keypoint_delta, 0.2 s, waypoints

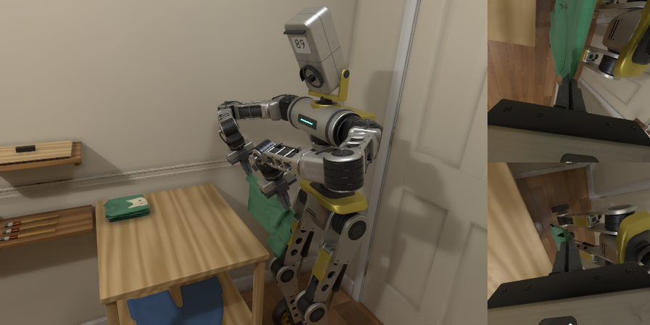R 32 510 1218, 37 91 16, 84 -41 36, 3. L 151 509 945, 38 91 16, 84 -41 36, 3. Base. Camera 1488, 1 36 93, 100 -2 0

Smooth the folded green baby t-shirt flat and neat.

R507510500506496503498500500 L506511499500500502508497505 B500500500
